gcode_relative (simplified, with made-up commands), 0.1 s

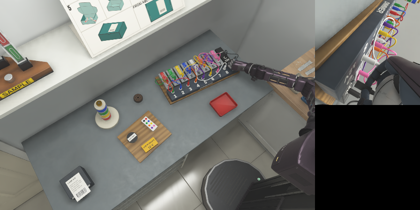R 565 -446 77, 72 -59 -37, 63 77 0, 0, tips 16 29 90, 16 47 92, 6 37 53, -9 36 47, -19 35 43. Base. Camera 368 487 1261, 28 -32 -91, -77 -63 -2

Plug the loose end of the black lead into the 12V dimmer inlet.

G91 G1 X0.3 Y0.0 Z-1.5
